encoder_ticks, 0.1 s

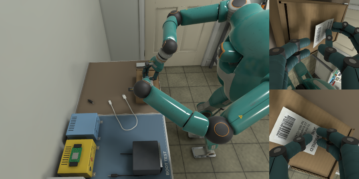R joints 86 36 -67 102 -130 91 -41, 532 -36 86, 45 -4 -89, 46 -84 27, 7, tips 0 -12 145, 12 12 147, -12 12 146. L joints 71 44 -42 77 -74 79 -54, 530 62 111, -15 -69 -71, 3 -72 69, 14, tips 0 16 145, 12 -15 147, -12 -15 146. Torso joints 453. Base. Camera 573 642 763, 4 -65 -76, -100 0 -5
3024,2460,1284,3214,574,3087,1586,7,0,-12,145,12,12,147,-12,12,146,2852,2552,1571,2926,1203,2945,1430,14,0,16,145,12,-15,147,-12,-15,146,453,0,0,2048

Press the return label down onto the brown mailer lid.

3020,2457,1279,3207,571,3083,1585,24,0,-28,150,12,12,147,-12,12,147,2855,2551,1571,2922,1204,2947,1430,14,0,15,145,12,-15,147,-12,-16,147,452,0,0,2048
